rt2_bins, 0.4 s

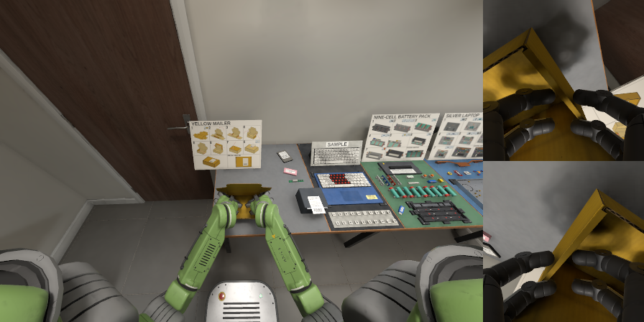R 486 -87 85, 63 1 -78, -41 85 -32, 18, tips 18 -17 131, 18 17 131, -18 17 131, -18 -16 130. L 486 58 85, 63 0 -78, 40 86 32, 18, tips 18 17 131, 18 -17 131, -18 -17 131, -18 16 130. Base. Camera 110 -1 808, 66 -1 -75, -1 -100 0

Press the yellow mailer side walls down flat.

0 128 128 121 128 128 128 219 128 128 128 128 128 128 128 128 128 128 128 128 128 128 122 128 128 128 219 128 128 128 128 128 128 128 128 128 128 129 129 128 128 128
